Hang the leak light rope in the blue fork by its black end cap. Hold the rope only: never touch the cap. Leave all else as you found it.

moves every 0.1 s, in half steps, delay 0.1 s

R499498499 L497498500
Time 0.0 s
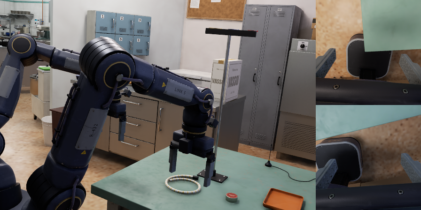C512 R532601468500600500576500436110e477519417 L464598541500600500576500436110e387524533

B500501499
L499500499 B500504495
B501509491
R496498502 B501514486
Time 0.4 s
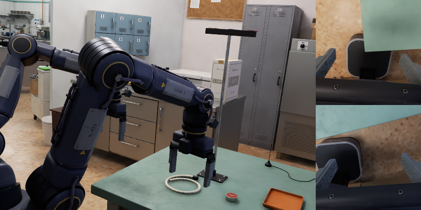C512 R531601467500600500576500435110e476519417 L464598541500600500576500435110e387524533

B502519482
B502523477
B502526473
B503531469
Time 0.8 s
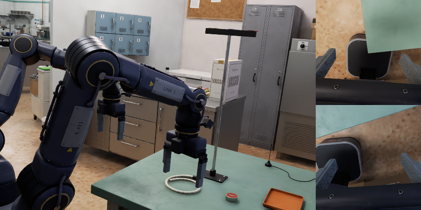C512 R525601466500600500571500430110e466519419 L463598544500600500571500429110e386524542

B504535464
B504540459
B504543457
B505546453
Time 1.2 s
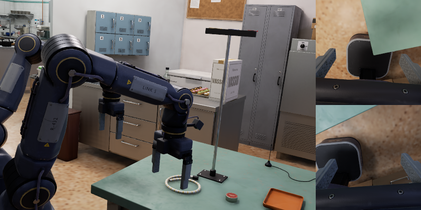C512 R516601463500600500563500423110e455519422 L462598548500600500563500422110e386524552

B506549450
B507554445
B507556443
B507560439
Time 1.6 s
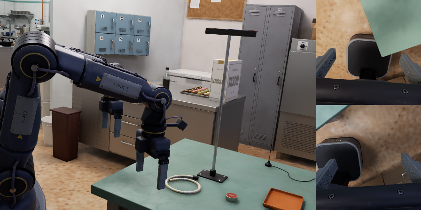C512 R502601462500600500550500413110e436519431 L462598554500600500550500413110e387524569

B507561438
B508564435
B509566433
B509568430
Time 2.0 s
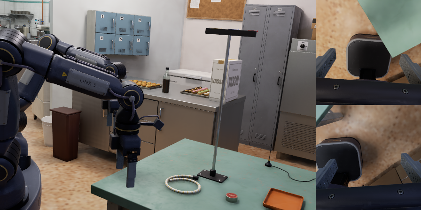C512 R484601463500600500532500405110e413519445 L463598561500600500532500405110e393524590

B509570428
B510571428
B510571428
B510574424
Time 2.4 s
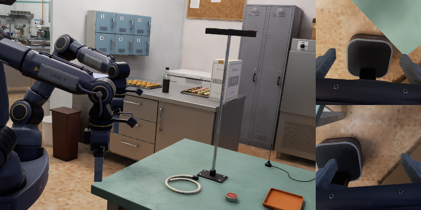C512 R465601468500600500511500401110e393519466 L466598568500600500511500401110e404524612

B510574425
B510573426
B510574424
B510574424
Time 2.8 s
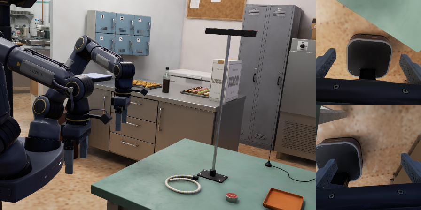C512 R447601478500600500488500401110e376519493 L471598575500600500488500401110e420524632

B510572427
B510572426
B510572427
B509570429
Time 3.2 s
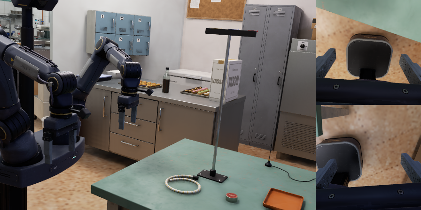C512 R432601492500600500466500406110e366519522 L477598581500600500465500406110e440524648

L499498501 B509568430
B509565434
B508563436
B508562437
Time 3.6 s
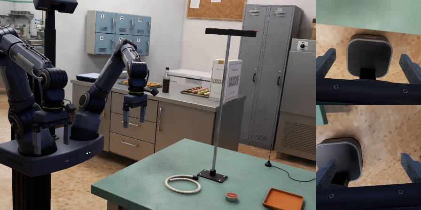C512 R420601509500600500445500417110e363519557 L485598585500600500445500417110e467524660

B507559440
B507556443
B506553446
B506550449
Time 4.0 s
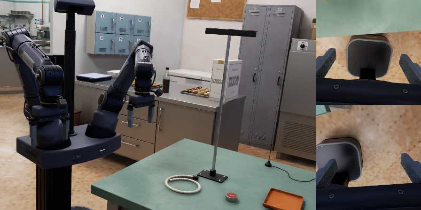C512 R414601522500600500432500426110e365519576 L490598587500600500432500426110e482524663

B505545454
B505541458
B504538461
B503533466
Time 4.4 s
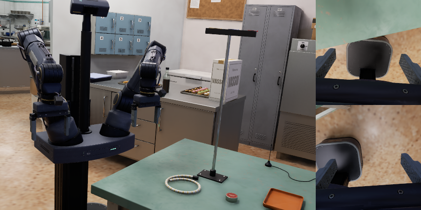C512 R411601534500600500423500436110e370519595 L495598588500600500423500437110e499524664

B503529470
B503525474
B502522479
B501517483
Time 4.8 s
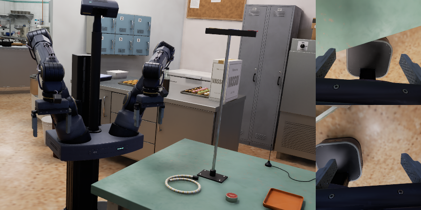C512 R410601542500600500417500444110e374519607 L498598588500600500417500444110e509524664

B501512488
B501507492
B500503496
hold
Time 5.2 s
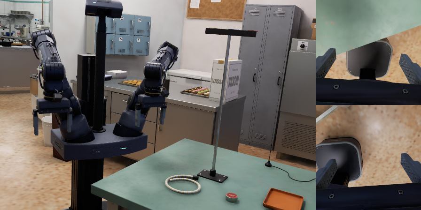C512 R409601545500600500416500446110e377519612 L500598588500600500416500446110e514524663

hold
hold
hold
L510498496500496500460
L524500487500490500460
